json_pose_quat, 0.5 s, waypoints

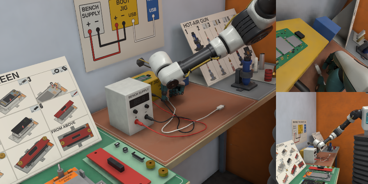R 180 -661 4, 9 -12 -99, -80 -60 0, 11, tips 17 29 107, 17 66 108, 7 44 75, -10 40 66, -21 39 59. Base. Camera 561 348 514, -23 -89 -40, -95 28 -9
{"arm": {"position": [0.180, -0.661, 0.004], "rotation": [0.035, 0.892, -0.446, 0.068], "gripper": 0.011, "thumb": [0.017, 0.029, 0.107], "index": [0.017, 0.066, 0.108], "middle": [0.007, 0.044, 0.075], "ring": [-0.010, 0.040, 0.066], "little": [-0.021, 0.039, 0.059]}, "base": [0.000, 0.000, 0.000]}

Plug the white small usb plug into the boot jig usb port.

{"arm": {"position": [0.181, -0.661, -0.006], "rotation": [0.036, 0.892, -0.446, 0.069], "thumb": [0.017, 0.028, 0.106], "little": [-0.022, 0.039, 0.060]}}
